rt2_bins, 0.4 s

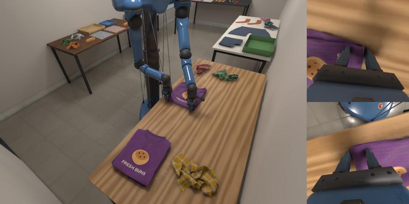R 377 -80 824, 0 12 -99, -45 89 11, 47. L 591 35 818, 3 14 -99, 48 -87 -11, 47. Base. Camera 1305 -663 1798, -66 31 -68, 45 89 -4

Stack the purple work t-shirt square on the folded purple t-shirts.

0 128 129 127 128 128 128 160 128 128 128 128 128 127 155 128 128 128
